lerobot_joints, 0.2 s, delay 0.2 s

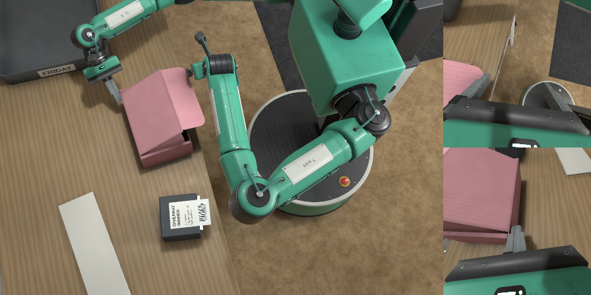R joints 81 25 -70 56 -58 86 -76, 729 -98 72, -21 73 -65, 96 28 0, 0. L joints 100 24 -86 119 -85 58 12, 436 -98 135, 5 -58 -81, -100 -8 0, 109. Torso joints 457. Base. Camera 589 653 1310, -10 -37 -92, -97 26 0
{"right_j1.pos": 80.5, "right_j2.pos": 25.4, "right_j3.pos": -69.9, "right_j4.pos": 56.0, "right_j5.pos": -58.0, "right_j6.pos": 86.3, "right_j7.pos": -76.4, "right_grip.pos": 0, "left_j1.pos": 100.3, "left_j2.pos": 23.8, "left_j3.pos": -86.0, "left_j4.pos": 118.8, "left_j5.pos": -85.3, "left_j6.pos": 57.6, "left_j7.pos": 12.2, "left_grip.pos": 100, "t1.pos": 457.3, "forward.pos": 0.0, "left.pos": 0.0, "turn_left.pos": 0.0}

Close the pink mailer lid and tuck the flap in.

{"right_j1.pos": 80.5, "right_j2.pos": 25.4, "right_j3.pos": -69.9, "right_j4.pos": 56.0, "right_j5.pos": -58.0, "right_j6.pos": 86.4, "right_j7.pos": -76.4, "right_grip.pos": 0, "left_j1.pos": 98.0, "left_j2.pos": 24.2, "left_j3.pos": -87.0, "left_j4.pos": 115.4, "left_j5.pos": -85.7, "left_j6.pos": 57.3, "left_j7.pos": 7.6, "left_grip.pos": 100, "t1.pos": 457.2, "forward.pos": -0.2, "left.pos": -0.1, "turn_left.pos": 0.0}
